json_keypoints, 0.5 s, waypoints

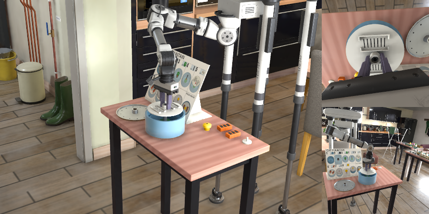R 673 199 923, 1 0 -100, 33 -94 1, 27. Base. Camera 1495 1881 1763, -39 -82 -41, -91 42 1
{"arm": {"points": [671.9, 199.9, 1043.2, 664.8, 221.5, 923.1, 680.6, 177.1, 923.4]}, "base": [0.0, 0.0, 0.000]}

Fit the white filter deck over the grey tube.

{"arm": {"points": [671.9, 199.9, 997.6, 669.5, 208.8, 877.6, 676.3, 189.8, 877.7]}, "base": [-0.1, 0.1, 0.000]}
